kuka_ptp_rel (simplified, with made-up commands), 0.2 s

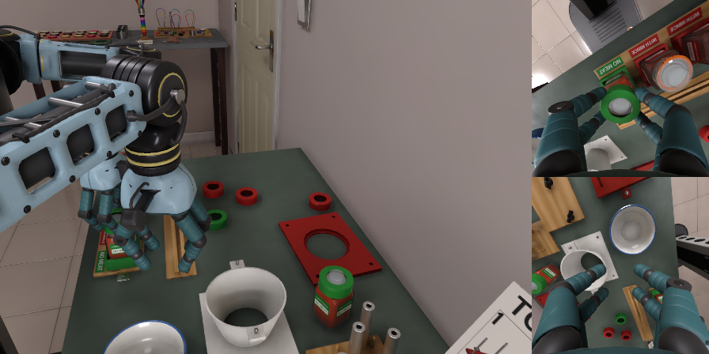R joints 121 74 -108 127 104 -94 -110, 374 -271 189, 0 1 -100, -95 31 0, 35, tips 19 -26 131, 19 25 131, -19 25 131, -19 -25 131. L joints 82 7 -87 116 -96 96 168, 279 -53 105, 1 1 -100, 50 86 1, 34, tips 19 25 130, 19 -25 131, -19 -25 131, -19 26 131. Torso joints 649. Base. Camera 396 -683 538, 22 83 -51, 97 -25 2

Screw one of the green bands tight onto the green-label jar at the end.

R: GRIP(35.6)
L: PTP_REL {A1 -0.16, A2 0.02, A3 -0.26, A4 0.01, A5 -0.26, A6 -0.19, A7 0.00}
L: GRIP(19.3)
